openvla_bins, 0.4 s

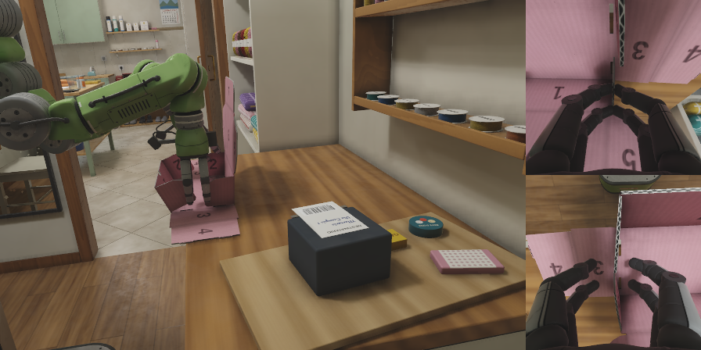R -145 39 864, 6 95 32, -17 -31 94, 45, tips 18 -31 147, 18 30 146, -18 30 146, -18 -30 147. L -143 -61 1078, 56 75 35, -17 -31 94, 0, tips 18 6 145, 18 -7 145, -18 -5 145, -18 4 145. Base. Camera 1193, -6 -94 -32

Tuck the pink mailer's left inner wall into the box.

123 127 130 128 128 128 37 128 140 128 128 117 128 128 116 127 128 140 128 128 128 128 128 128 128 0 128 135 134 128 119 137 128 120 137 128 137 137 128 128 128
